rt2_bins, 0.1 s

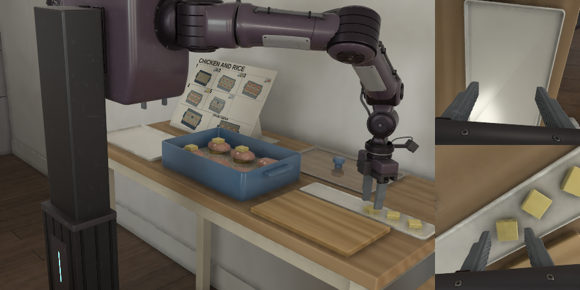R 474 -439 36, 0 0 -100, -47 -88 0, 44. L 374 350 153, 0 0 -100, -100 1 0, 76. Base. Camera -621 -1003 560, 66 68 -31, 73 -69 2

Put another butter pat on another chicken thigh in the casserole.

0 128 128 126 128 128 128 152 128 128 128 128 128 128 79 128 128 128
